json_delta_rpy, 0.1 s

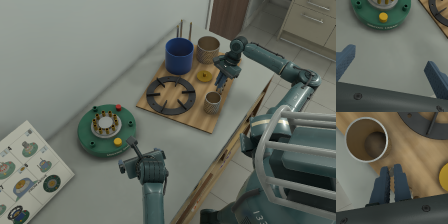R 159 -608 116, 27 23 -94, 67 -75 1, 8. L 462 -142 260, 27 -59 -76, -91 -42 0, 110. Base. Camera 358 297 1127, 2 -59 -81, -100 -6 2

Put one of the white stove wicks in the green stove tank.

{"right": {"position": {"x": 22.1, "y": 1.6, "z": 7.3}, "rotation": {"roll": 0.0, "pitch": 0.1, "yaw": -1.7}, "grip": 0.00}}
